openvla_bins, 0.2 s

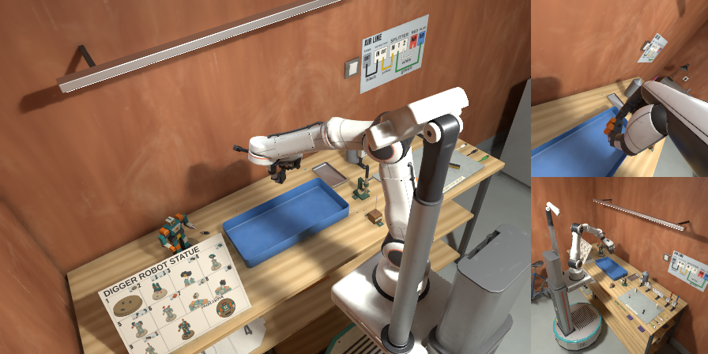R 57 -14 1473, 7 65 76, 50 -68 53, 17, tips 21 39 177, 22 91 178, 9 64 89, -15 60 80, -31 59 72. Base. Camera 1251, -12 -75 -65

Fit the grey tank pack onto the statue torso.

84 143 120 129 131 131 3 128 128 128 128 128 128 128 128 128 128 128 128 128 128 128 128 128 128
